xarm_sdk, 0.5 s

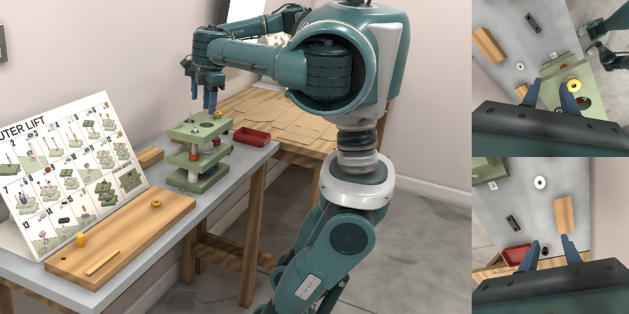R 509 -376 139, 1 -1 -100, 99 -17 1, 42. L 419 -195 175, 1 -1 -100, -63 77 -1, 36. Base. Camera -30 1163 687, 23 -88 -43, -96 -28 7
right.set_servo_cartesian([509.4, -376.1, 138.5, 179.6, 0.5, 80.3])
right.set_gripper_position(325)
left.set_servo_cartesian([418.8, -195.2, 175.3, -179.3, 0.4, -140.8])
left.set_gripper_position(280)
base.move(0.0, 0.0, 0.0)

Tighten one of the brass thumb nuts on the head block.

right.set_servo_cartesian([509.0, -376.1, 138.9, 179.5, 0.5, 80.3])
left.set_servo_cartesian([404.1, -204.9, 174.2, -179.3, 0.2, -140.7])
left.set_gripper_position(287)
base.move(-0.1, 0.0, 0.0)
